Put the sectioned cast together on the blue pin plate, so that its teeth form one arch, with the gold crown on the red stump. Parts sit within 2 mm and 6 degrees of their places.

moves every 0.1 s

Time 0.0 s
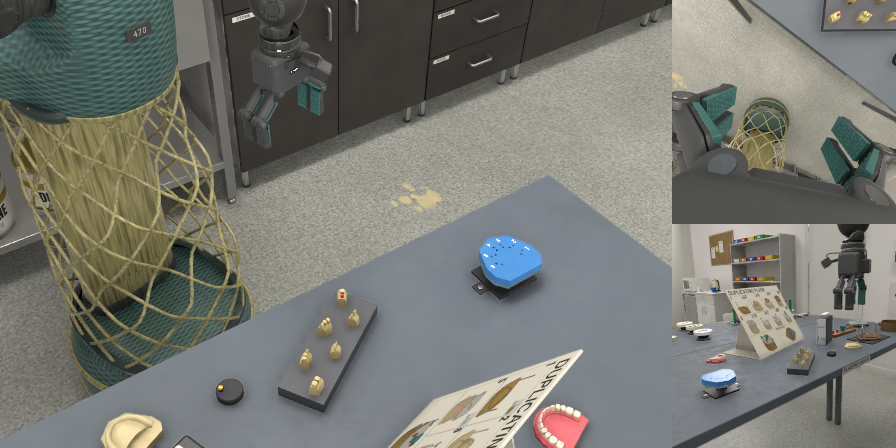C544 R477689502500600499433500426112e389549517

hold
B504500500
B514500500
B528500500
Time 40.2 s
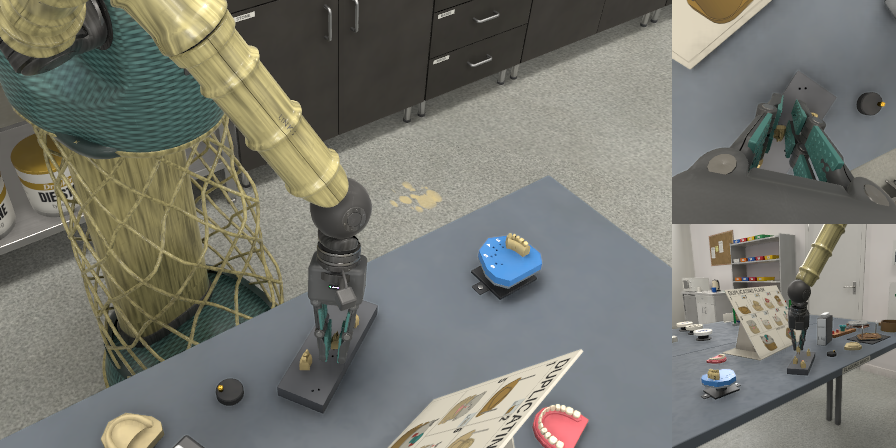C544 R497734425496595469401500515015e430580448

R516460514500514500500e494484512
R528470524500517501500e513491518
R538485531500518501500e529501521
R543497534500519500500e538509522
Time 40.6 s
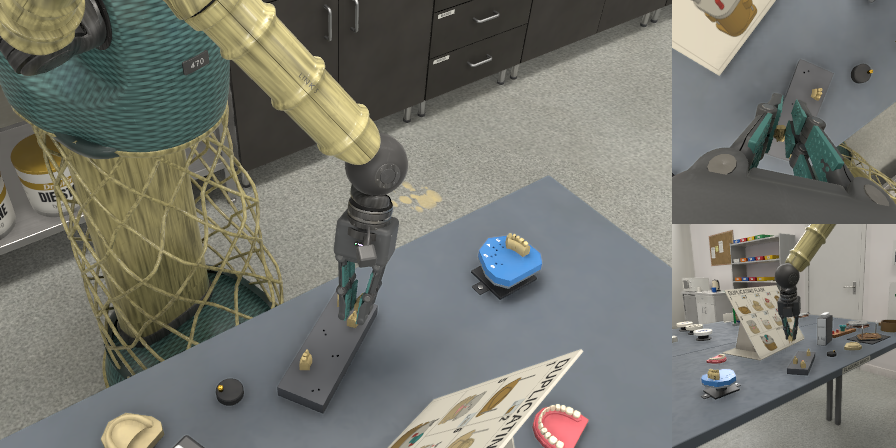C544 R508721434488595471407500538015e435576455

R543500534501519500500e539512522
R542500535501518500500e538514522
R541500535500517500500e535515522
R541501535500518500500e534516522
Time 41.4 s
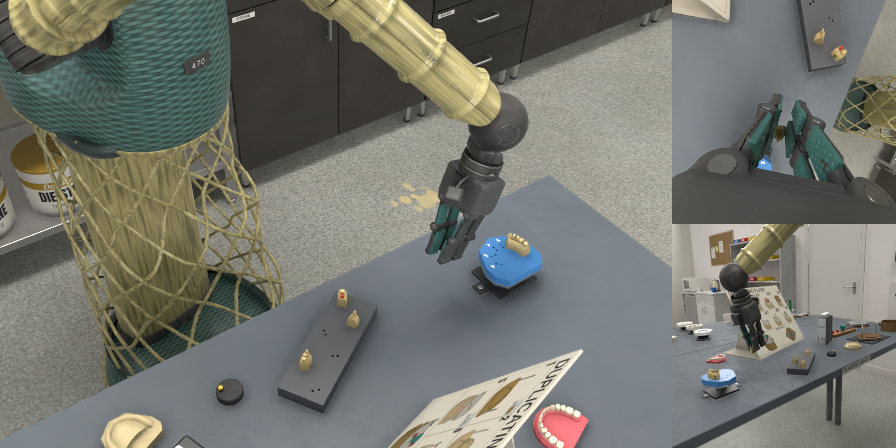C544 R545721464474595482442500581015e466591475

R541500534500517500500e528523523
R540502533500516500500e527525522
R537506530500514499500e525526520
R526510521500509499500e519522514
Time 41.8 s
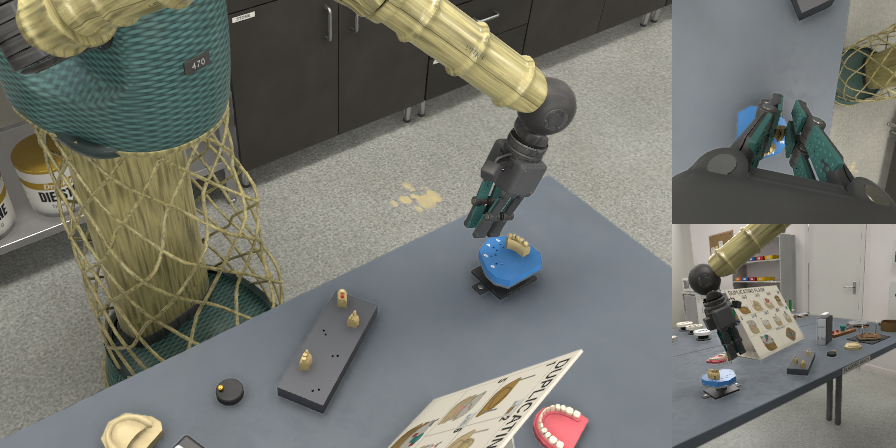C544 R563722479471595489463500593015e478602485

R514513511500504499500e512516508
R505512504e506510502
R501509500
R500505499500500500500
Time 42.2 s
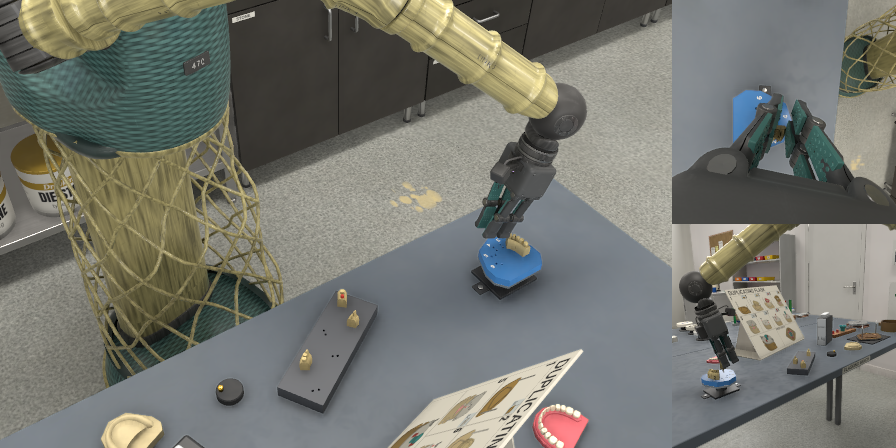C544 R566727482471595490466500594015e481607487

hold
R500501501
hold
R499500500
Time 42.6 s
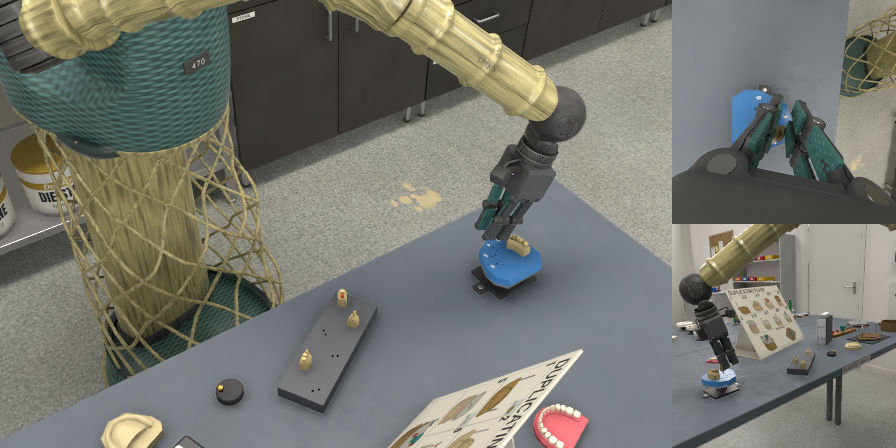C544 R567728482471595490466500594015e482608487

hold
hold
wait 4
R501501501
R502502501
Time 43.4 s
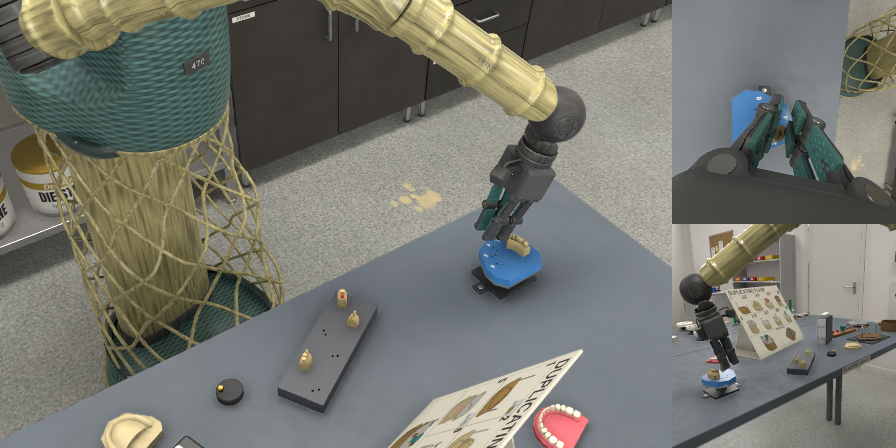C544 R566728481471595490466500594015e482608487

R503504501499500500500
R502505501
R501505501
R501504500
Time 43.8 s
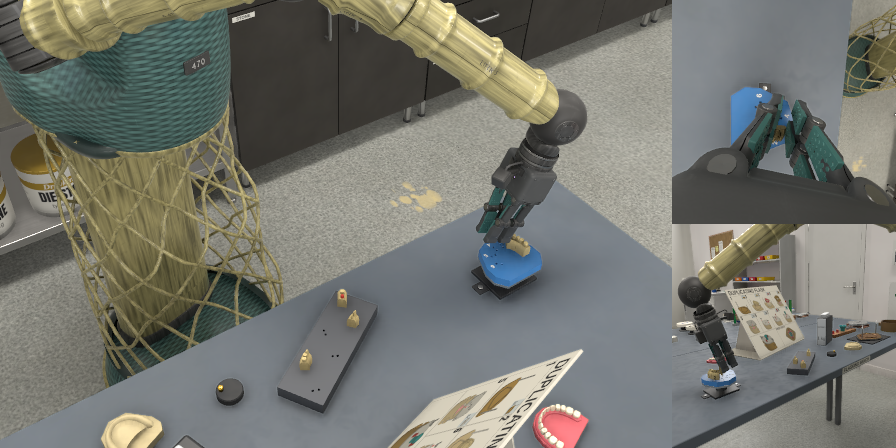C544 R567730482471595489466500594015e483609488

R500504500
R500504500
R500504500
R500504500
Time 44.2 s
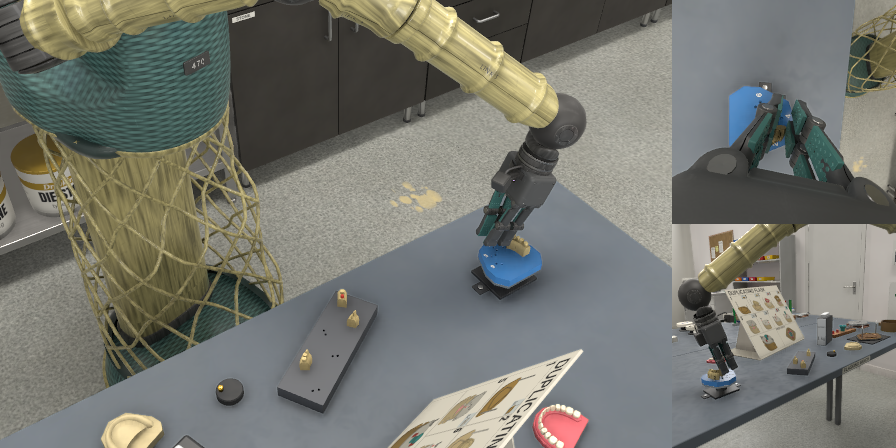C544 R568732482471595489466500594015e484611488

R500503500
R500502500
hold
hold
R500503500
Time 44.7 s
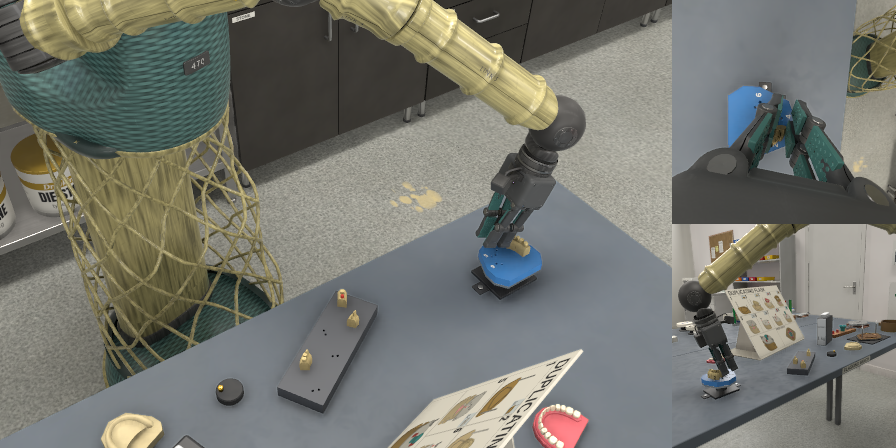C544 R568733482471595489466500594015e484611488

R500506500
R500507500
R500507500
R500506500
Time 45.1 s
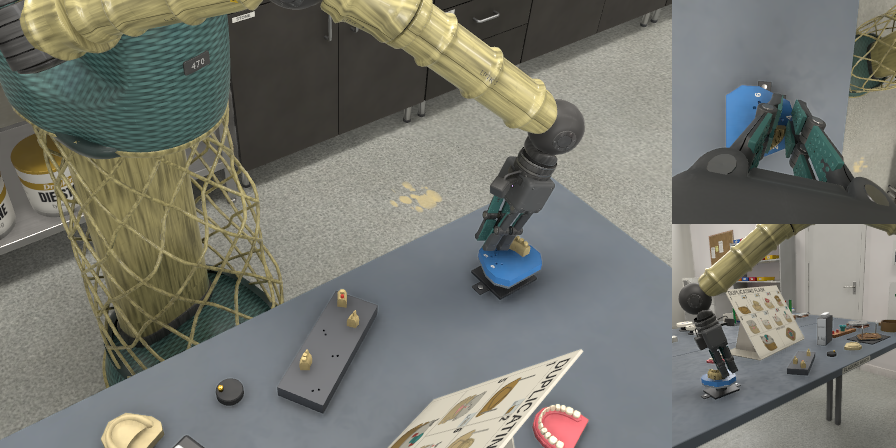C544 R568735482471595489466500594015e484612488

hold
R500505500
hold
R500503500
R500502500e500502497
R500501500
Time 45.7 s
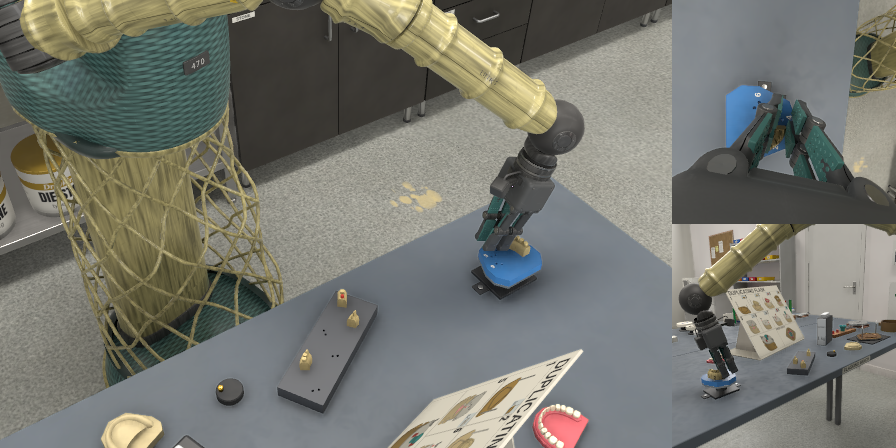C544 R568735482471595489466500594015e484613487

hold
hold
R500500500500500500510
R500500500500500500507
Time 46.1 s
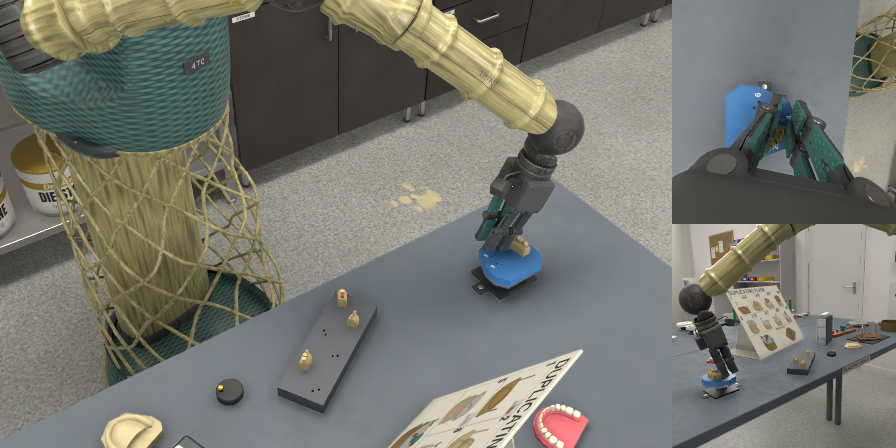C544 R568735482471595489466500594021e484613487

R500499500
hold
hold
hold
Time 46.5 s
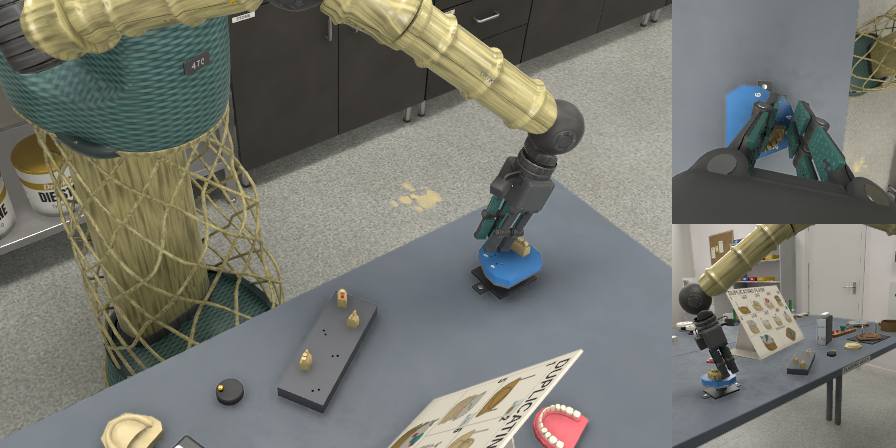C544 R568735482471595489466500594022e484612487

hold
hold
R500493500
R499486500
R496481499
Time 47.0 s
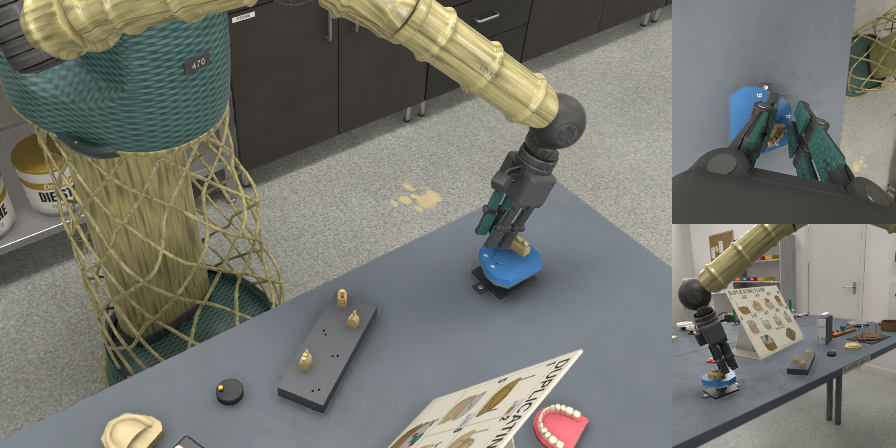C544 R568732482471595489466501594022e483610487

R491481496500499500500
R479485487500495500500e483477488
R465491478500491500500e476473479
R457495473501488500500
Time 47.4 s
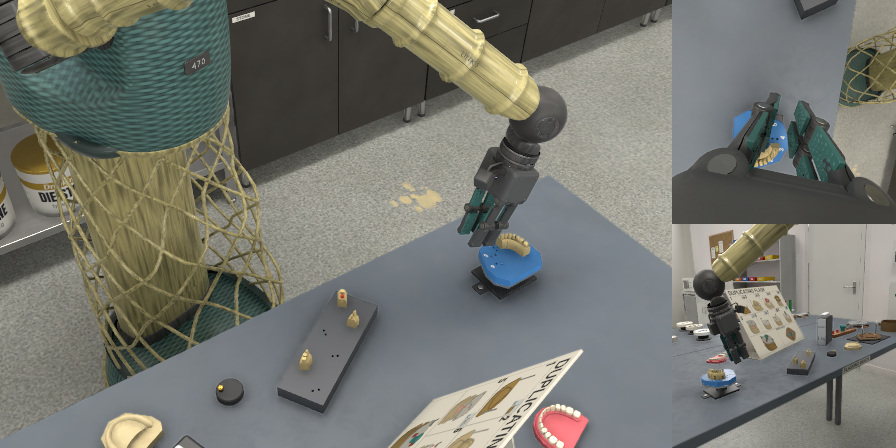C544 R559726476472595487459501591022e476600483

R454498472501487500500
R455499473500487501500e472475480
R456500473500487501500e472478479
R456500472500487500500e471479480
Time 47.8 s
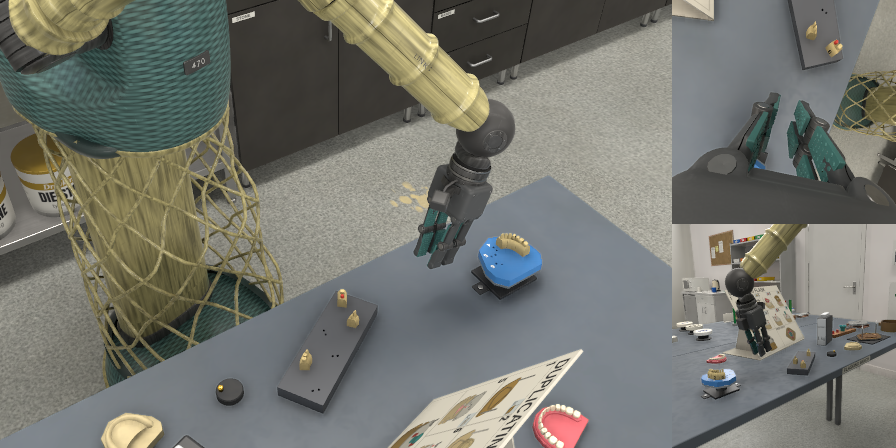C544 R539725464475595482442500581022e464589474

R454500471500487500500e470480481
R454500472500487500500e470482482
R455500472500487501500e469483482
R456501473500487501500e470485482
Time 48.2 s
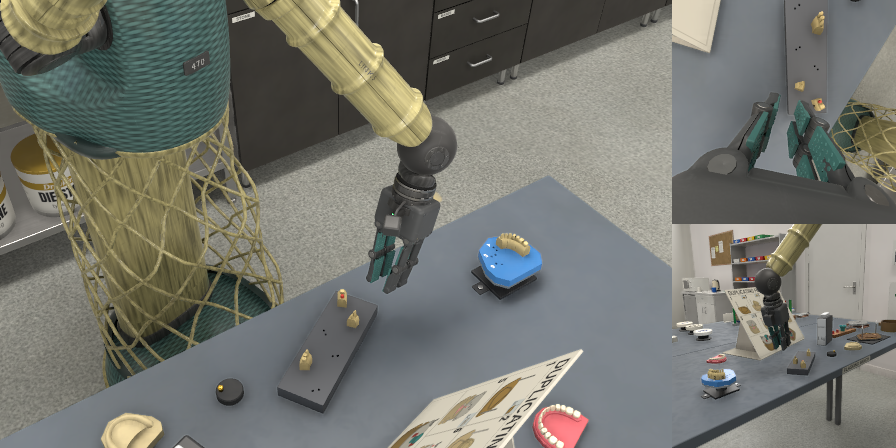C544 R516725450480595477425500566022e450581466

R458503473500487500500e472487484
R466510479500489500500e481494487
R476516485500492501500e492502490
R487517492500495501500e500506494
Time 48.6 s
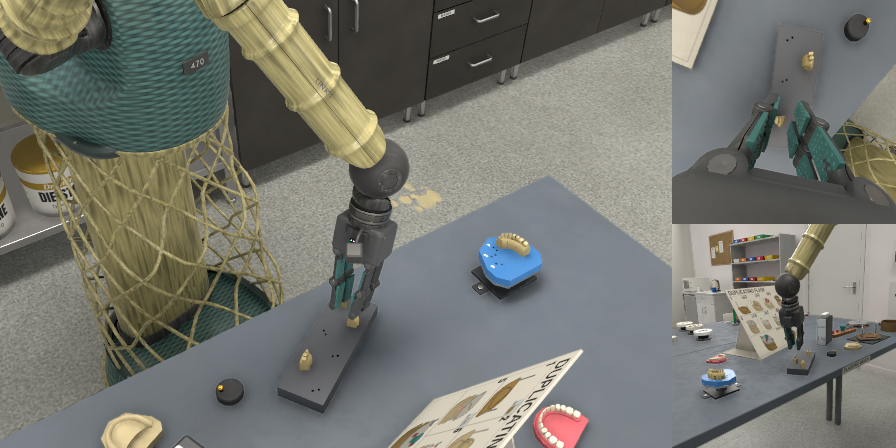C544 R503730441483595475416500554022e441578459

R495514497e504506498
R498508499e505504500
R499504500499500500500e504503500
R500503500
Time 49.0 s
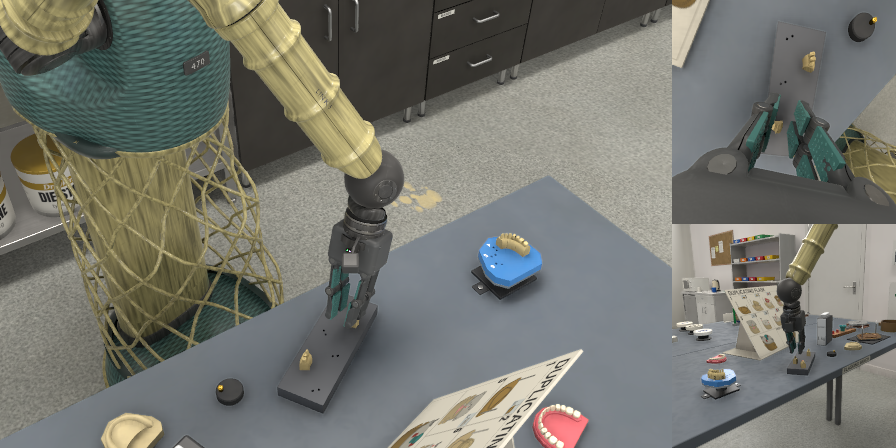C544 R502734441484595474415500553022e443580459

hold
hold
hold
hold
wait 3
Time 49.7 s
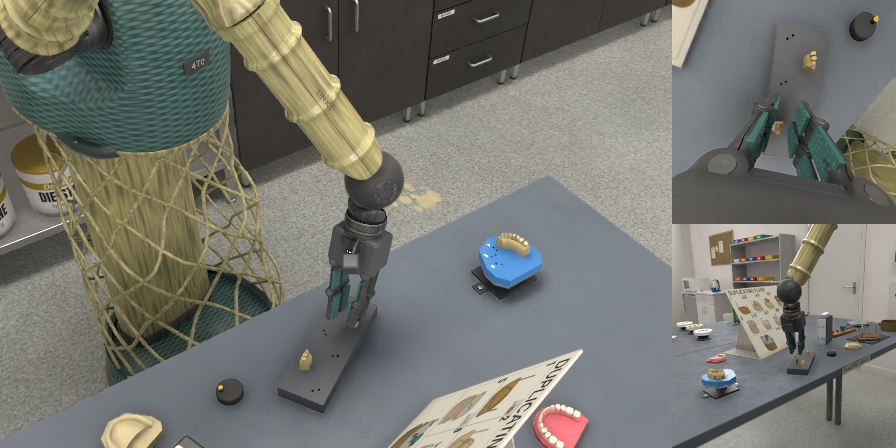C544 R502734441484595474415500553022e443580459

R501506501
R501513501
R501516501
R501515501
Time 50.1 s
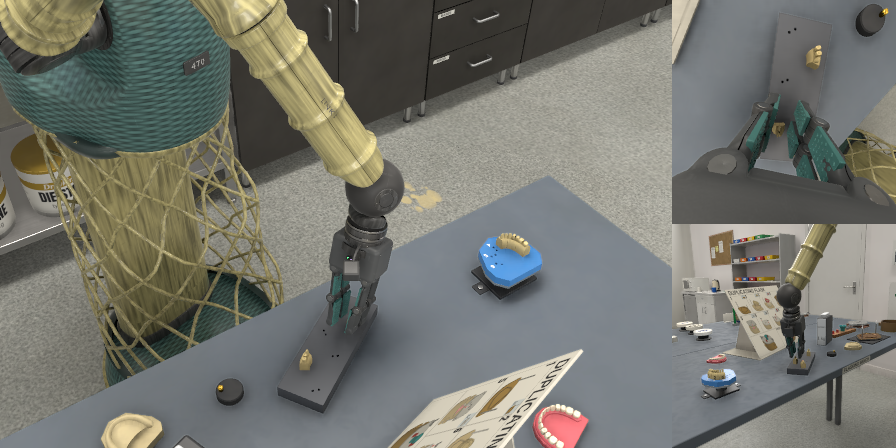C544 R502739441483595474415500553022e446583459

R500511500500499499500
R499507500
R499503500e501503498
R500502501e500502498
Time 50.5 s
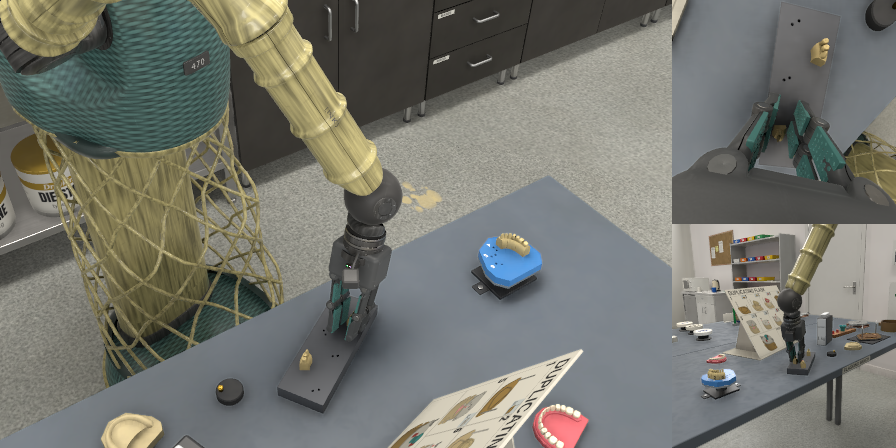C544 R502742441484595474415501553022e448585459

Re500501499
hold
R500499500499500500488
hold
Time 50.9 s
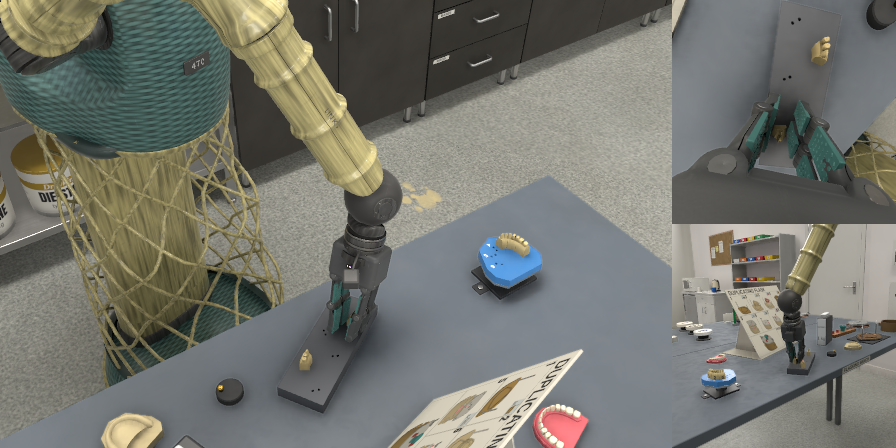C544 R502743441484595474415501553022e449585459

hold
hold
hold
R500500500500500500494
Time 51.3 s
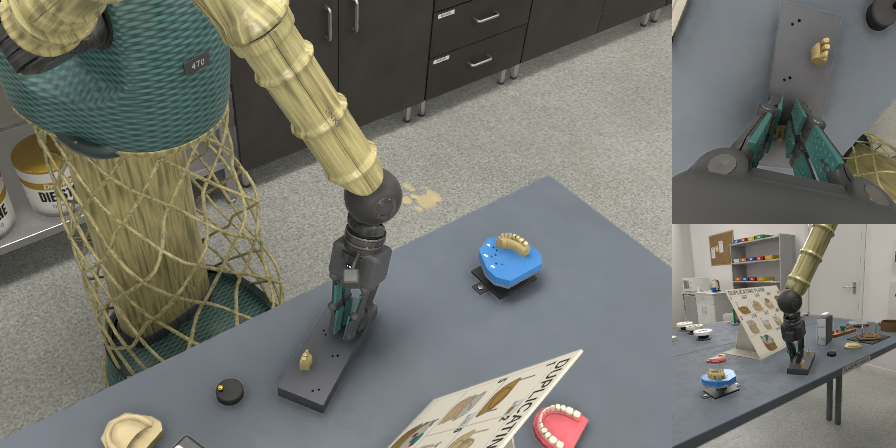C544 R502743441484595473415501553015e449585459

hold
hold
R500494501
R500488501
R500481501e487490498
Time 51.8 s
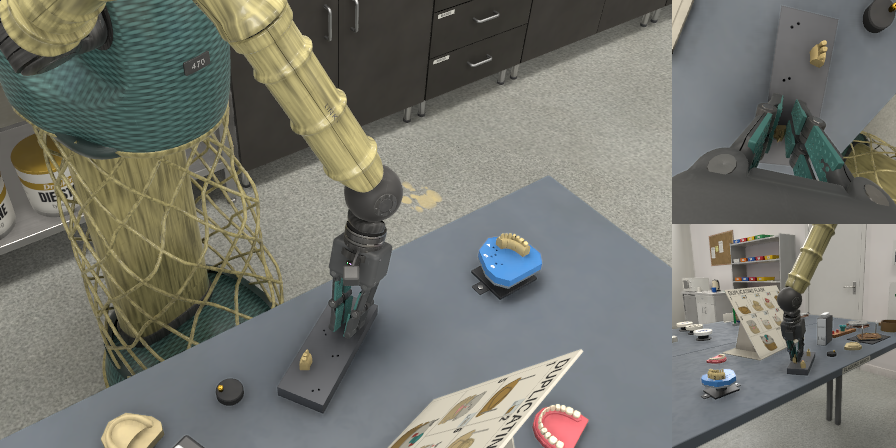C544 R503740441484595473415501553015e448583460

R501474501501501500500
R508465504
R516461509500502501500e489483507
R528469517e502492511
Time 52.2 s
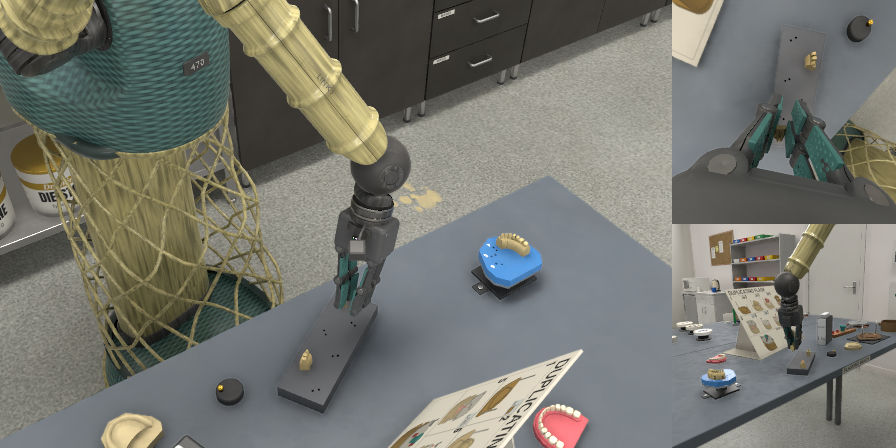C544 R506726443484595474416501554015e441576461

R539483523500502500500e516503513
R545494525500503500500e526511515
R546499525e529514515
R545500526500502500500e530517516
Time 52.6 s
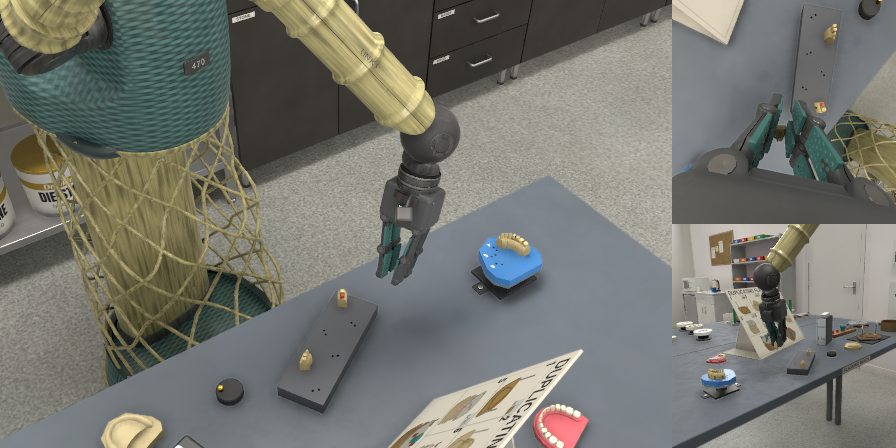C544 R524722453482595474418500557015e451580467

R545499527500502500500e529517516
R545500526500502499500e528519516
R545501526500502499500e528520517
R545501526500502500500e528521518
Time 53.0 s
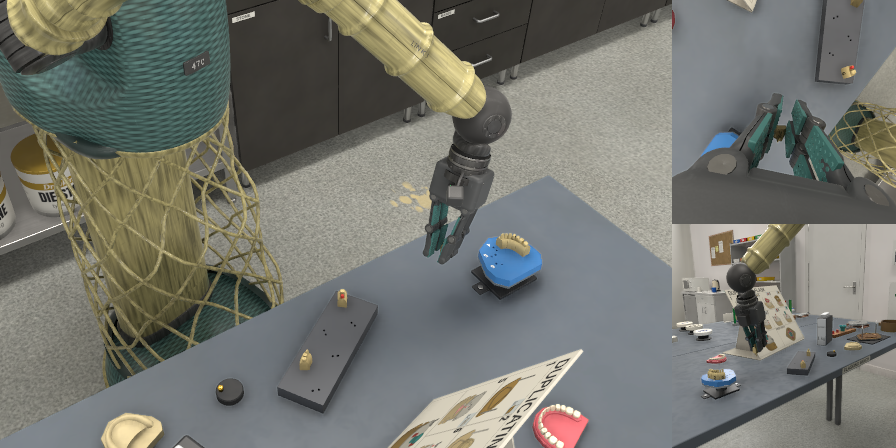C544 R544722465481595475420500560015e463588474

R544500525500502500500e528522519
R542502524500502499500e526523519
R537506521e524524517
R524511514500501499500
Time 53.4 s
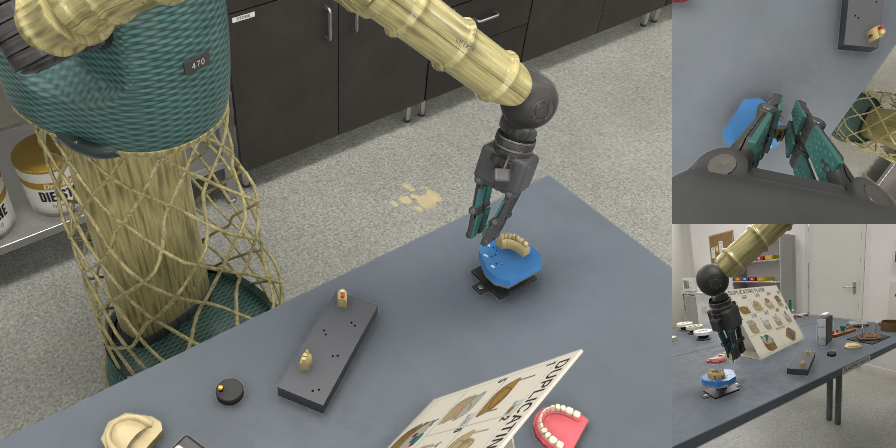C544 R562723475480595476422500562015e475598482

R512513507
R504511502
R501508500
R500505500500500500500
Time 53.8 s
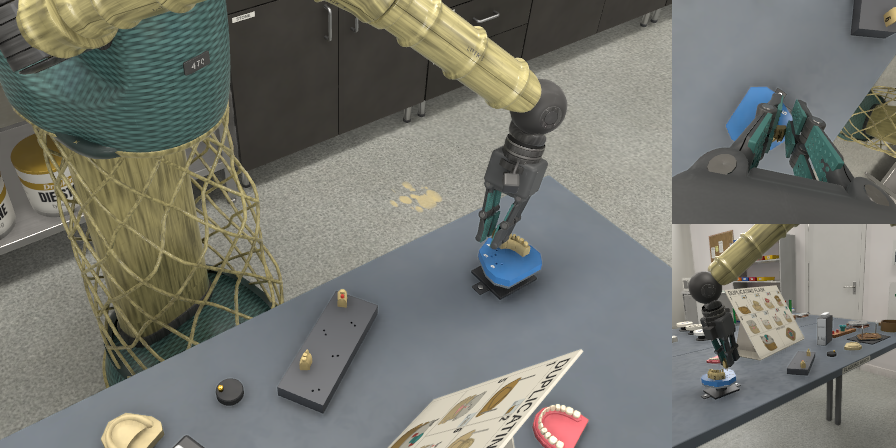C544 R566728477481595476422500563015e478603484

hold
hold
R499500499
hold
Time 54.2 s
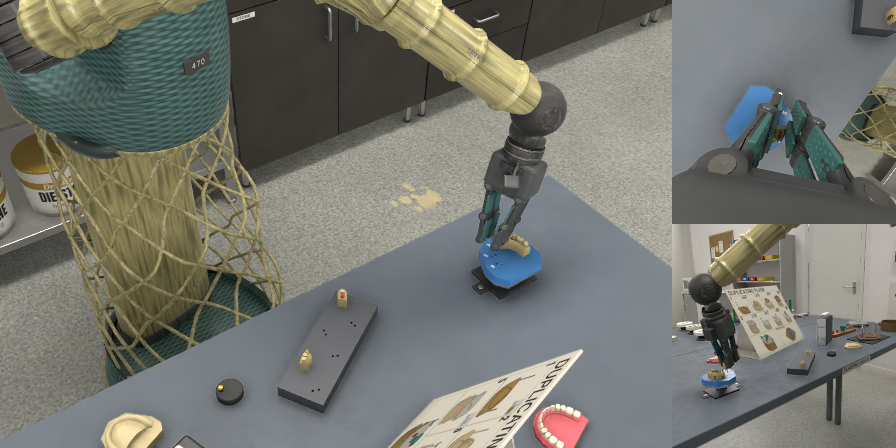C544 R566728477481595476422500563015e479603484

hold
hold
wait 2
R500501501
R501503502
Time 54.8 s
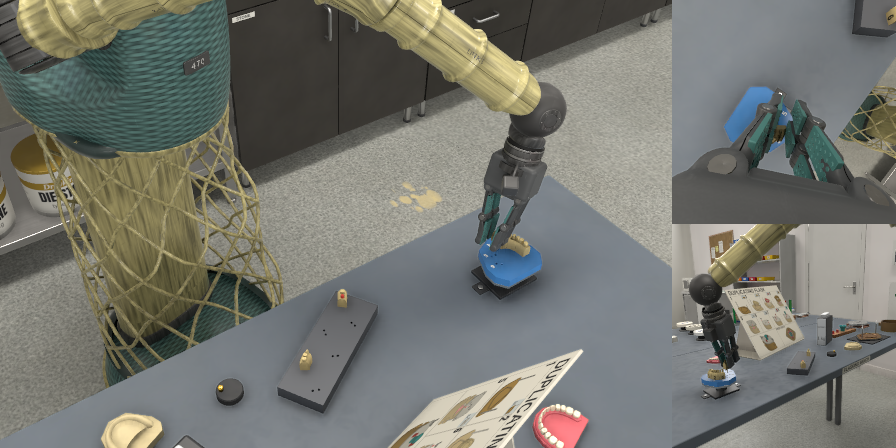C544 R566729477481595476422500563015e479603484

R501504503499499500500
R501505502
R501505502
R501505501
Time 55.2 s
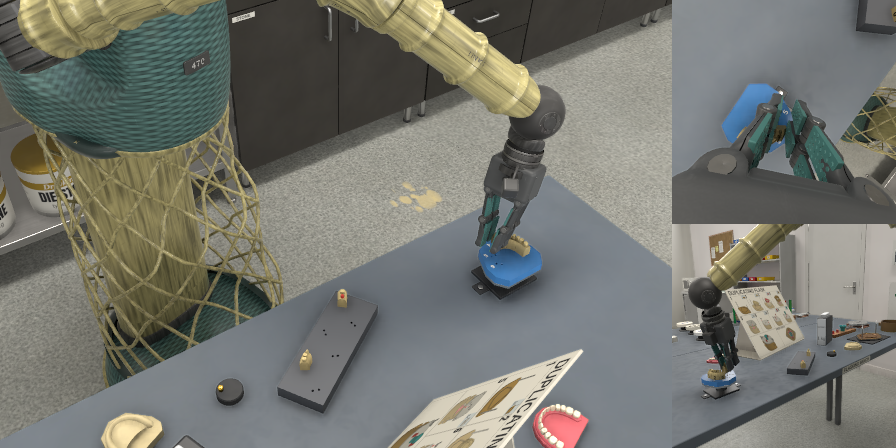C544 R566731478481595475421501562015e480605485

R501504500
R500504500
R500503501
R500503501
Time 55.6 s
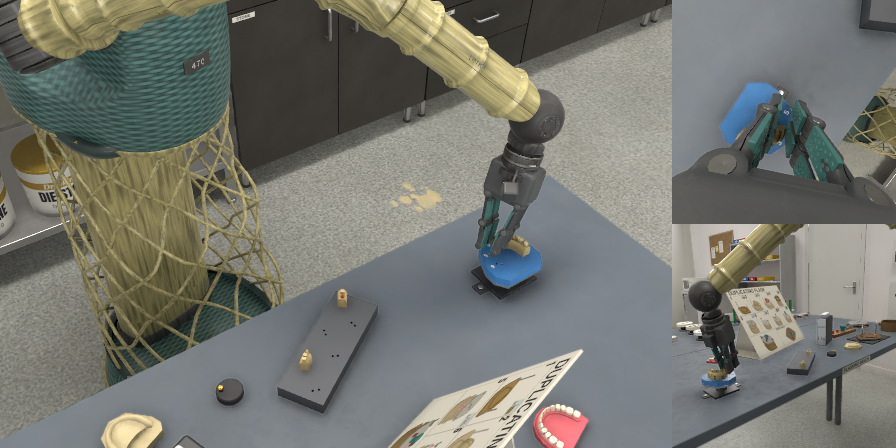C544 R566733478481595475421501562015e480606485

R500503500
R500503500
hold
hold
R500504501e500504496
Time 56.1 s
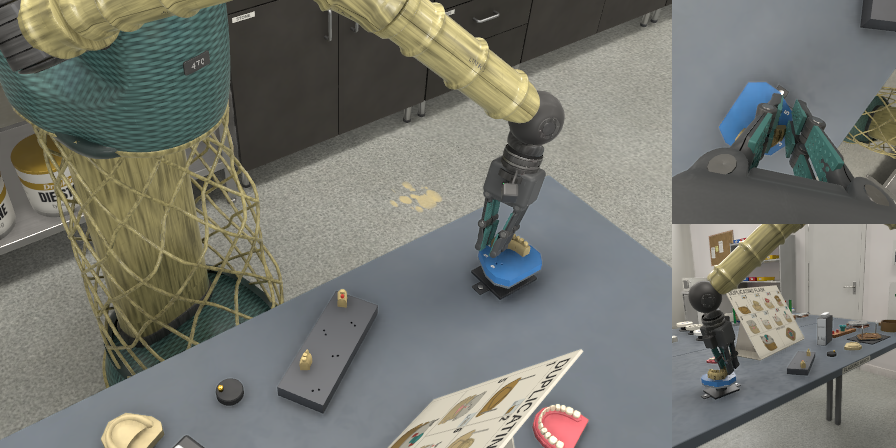C544 R566733478481595475421501562015e481606485

R500506500e501505496
R500508500
R500507500
R500506501
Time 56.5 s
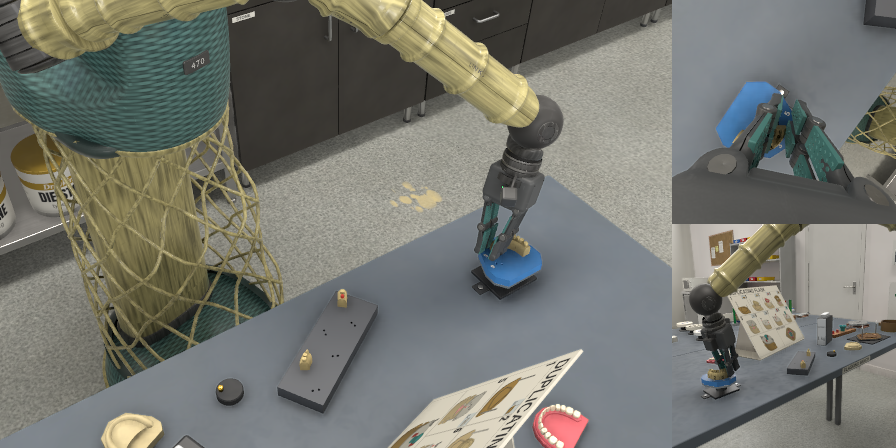C544 R566735478481595475421500562015e481608484

R500505501
hold
R500505500500500500500
R500504500
R500503500
R500502501
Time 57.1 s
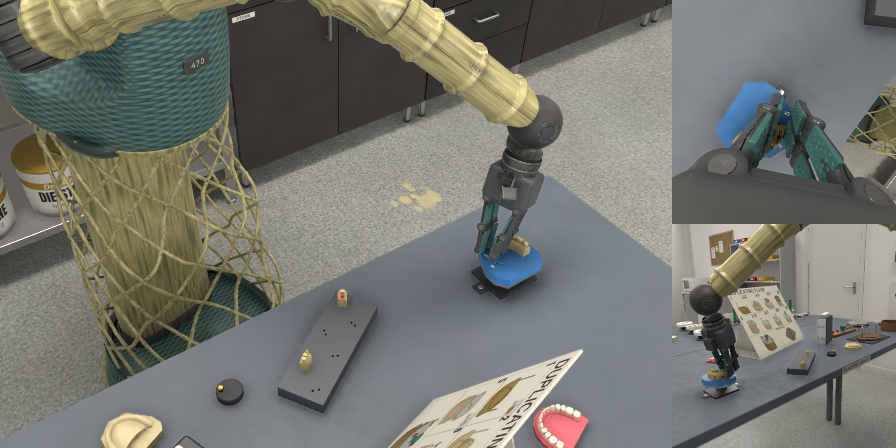C544 R566735478481595475421501562015e481608484

R500501501
hold
hold
R500500500500500500510
R500500500500500500507
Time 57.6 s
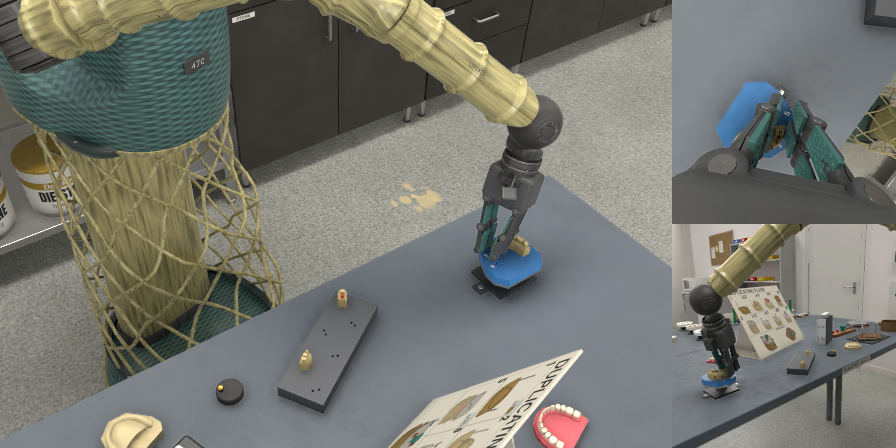C544 R566735478481595475422501562017e481607485

hold
hold
hold
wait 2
R500493501
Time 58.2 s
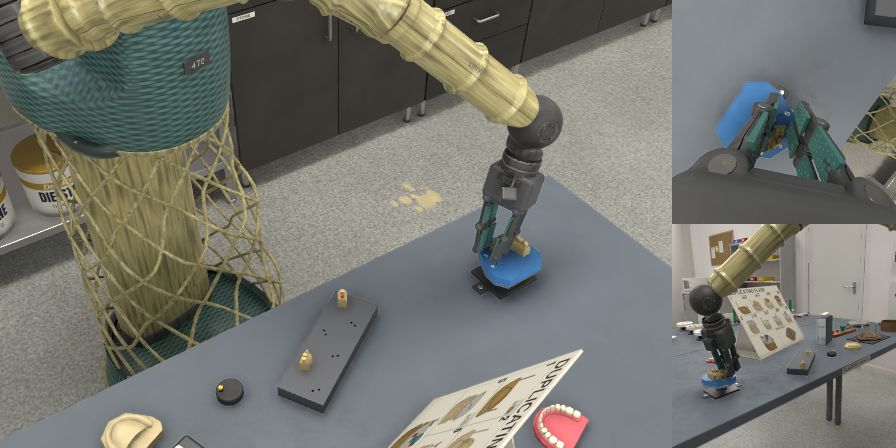C544 R566735478481595475421501562022e481607485

R500486500
R497480499
R492480496e489485494
R480484486500497500500e482480487
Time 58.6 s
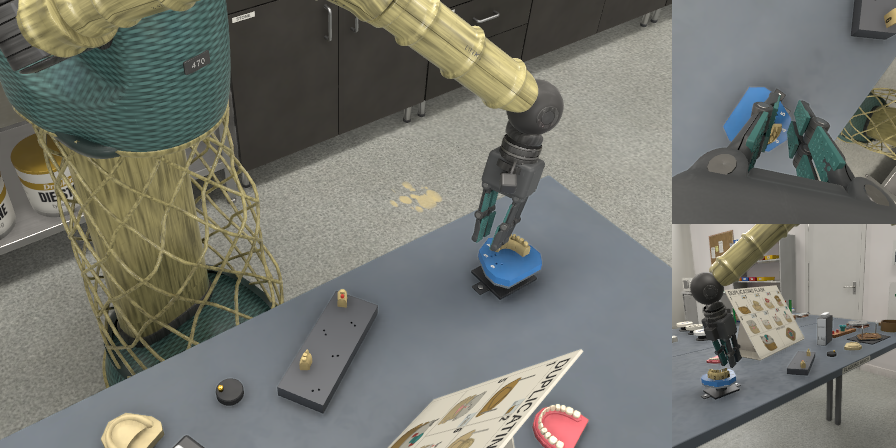C544 R564727477482595475421501561022e478602484

R466491476500495501500e477476482
R459495470500494501500e474475480
R457498469500493501500e473477479
R457500470499493501500e473479480
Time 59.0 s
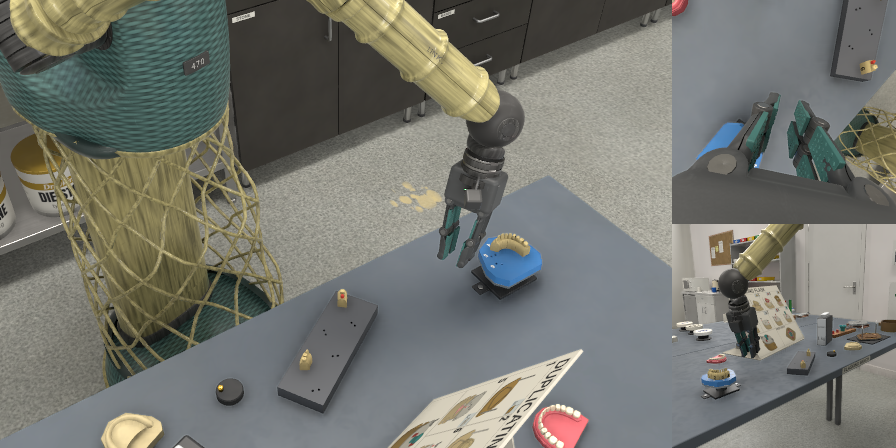C544 R548725465483595473416501554022e467592476

R457499470499493501500e472480481
R457500471500493501500e472482481
R456500470499493501500e471483481
R456499469499493501500e471484483
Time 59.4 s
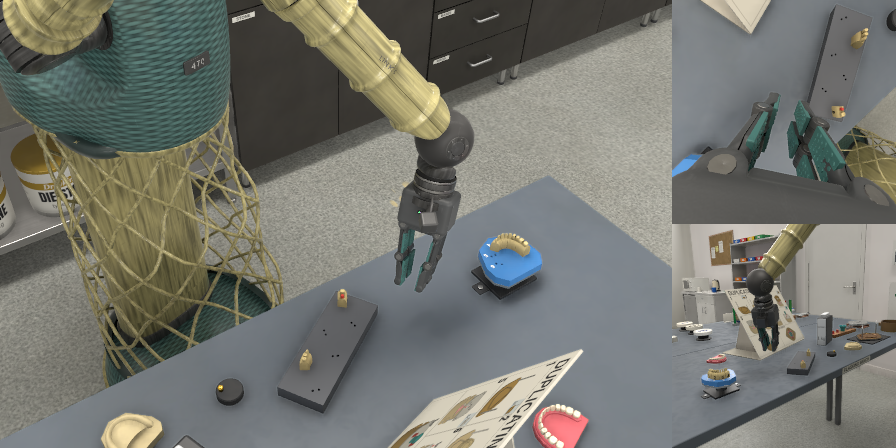C544 R529725452486594470411501545022e455583467

R457499470499493501503e471485484
R458499470499493501500e471486484
R457500470500493501500e471487484
R457500470500493500500e470488485
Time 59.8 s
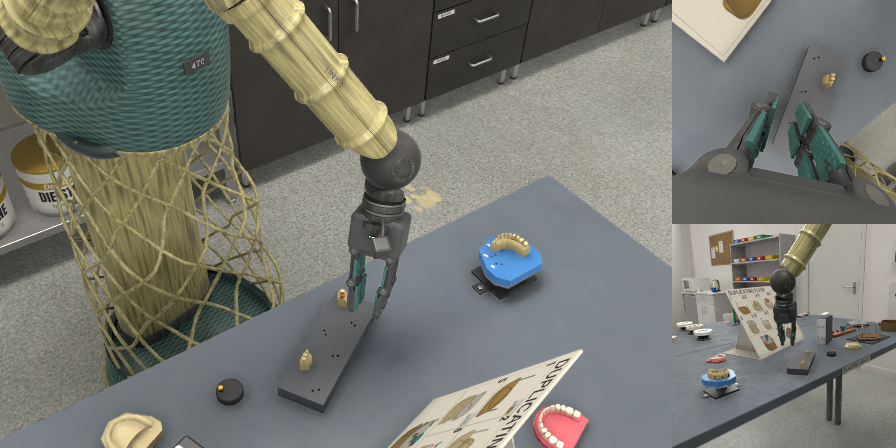C544 R508725437489594468406500533025e441577460

R457500470499493500500e470489486
R457501471499493501500e471491487
R459503472499494501500e474493487
R467509477499495501500e484498489
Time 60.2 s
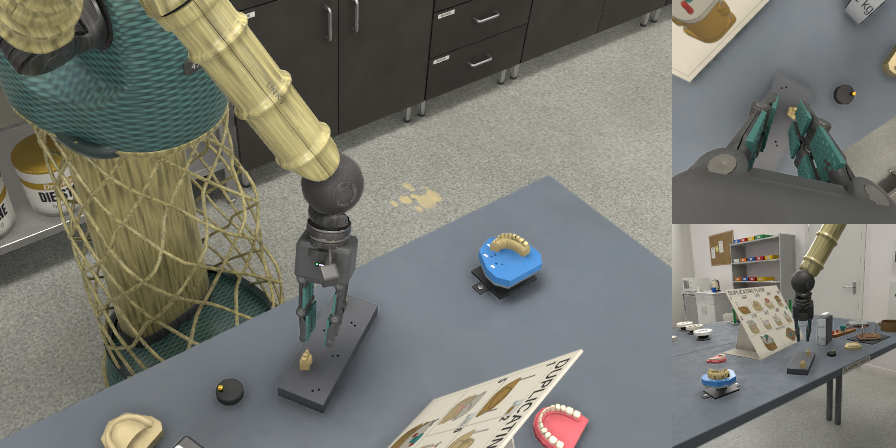C544 R490726424492594466403501524025e428573454

R477516484499496501500e495504492
R488517491e504507496
R495513496500499500500
R499508500
